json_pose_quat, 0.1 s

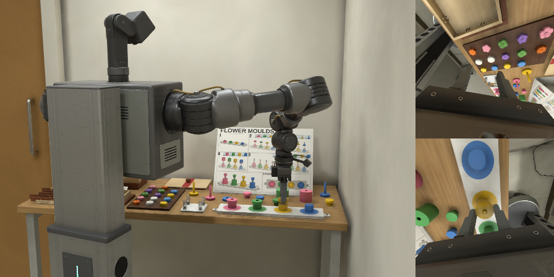R 502 -389 67, 0 0 -100, -94 -34 0, 39. L 408 192 144, -14 -42 -90, 95 -31 0, 54. Base. Camera -1122 -853 574, 89 42 -17, 43 -90 -1
{"right": {"position": [0.502, -0.389, 0.067], "rotation": [0.001, -0.818, 0.575, 0.001], "gripper": 0.039}, "left": {"position": [0.408, 0.192, 0.144], "rotation": [0.130, 0.787, 0.575, -0.183], "gripper": 0.054}, "base": [0.000, 0.000, 0.000]}

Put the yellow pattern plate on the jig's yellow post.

{"right": {"position": [0.502, -0.389, 0.057], "gripper": 0.035}}
